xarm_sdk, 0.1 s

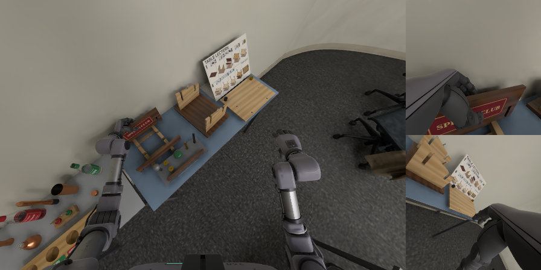R 429 -374 237, 20 -32 -93, 98 13 17, 96, tips 15 -12 123, 26 105 124, 5 106 125, -16 106 122, -40 102 103. L 592 408 137, 47 -48 -74, -76 -65 -7, 36, tips 15 -21 124, 23 -72 125, 5 -71 125, -13 -72 121, -33 -72 110. Base. Head 0 67. Camera 217 -1 865, 39 0 -92, 0 -100 0
right.set_servo_cartesian([429.4, -374.1, 236.5, 169.7, 19.7, 94.2])
right.set_gripper_position(850)
right.move_thumb(15.0, -12.1, 123.0)
right.move_index(25.9, 105.5, 124.4)
right.move_middle(5.0, 106.4, 125.3)
right.move_ring(-16.1, 106.2, 121.7)
right.move_little(-39.7, 102.0, 103.2)
left.set_servo_cartesian([592.3, 408.3, 137.1, -175.0, -41.9, -52.7])
left.set_gripper_position(314)
left.move_thumb(15.1, -21.0, 124.0)
left.move_index(22.7, -71.8, 125.5)
left.move_middle(5.0, -71.3, 125.5)
left.move_ring(-13.0, -72.3, 121.4)
left.move_little(-33.4, -72.5, 109.7)
base.move(0.0, 0.0, 0.0)
head.move(0.0, 67.0)

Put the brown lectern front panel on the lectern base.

right.set_servo_cartesian([431.2, -372.9, 237.1, 169.6, 19.6, 94.2])
right.move_thumb(15.0, -12.0, 123.1)
right.move_index(25.9, 105.4, 124.4)
right.move_middle(5.0, 106.3, 125.3)
right.move_ring(-16.1, 106.2, 121.8)
left.set_servo_cartesian([595.7, 410.6, 137.0, -176.2, -41.9, -52.9])
left.set_gripper_position(271)
left.move_thumb(15.1, -25.0, 124.0)
left.move_index(22.7, -66.8, 125.5)
left.move_middle(5.0, -67.3, 125.5)
left.move_ring(-13.0, -67.3, 121.4)
left.move_little(-32.4, -68.4, 109.7)
head.move(0.1, 67.0)
